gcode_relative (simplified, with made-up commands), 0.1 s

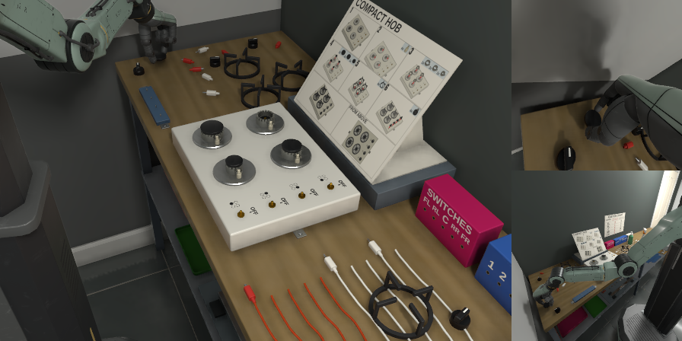R 792 -250 848, 2 -1 -100, 83 -56 2, 24, tips 19 25 148, 20 83 150, 8 54 76, -13 51 68. Base. Camera -621 -313 1559, 76 -12 -64, -15 -99 1

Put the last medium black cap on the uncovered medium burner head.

G91 G1 X-12.5 Y-6.7 Z10.9 A0.0 B0.0 C-0.9 S9.2
